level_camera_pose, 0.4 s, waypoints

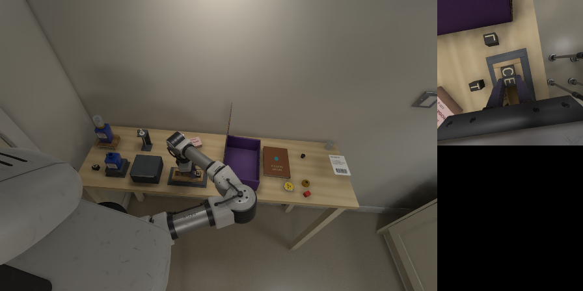R -67 883 548, 26 97 -2, -6 0 -100, 25. Base. Camera 927, 4 78 63, 100 -6 0
R483721387526597498494500400025 B500500500

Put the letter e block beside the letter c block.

R483721387526597498494500400040
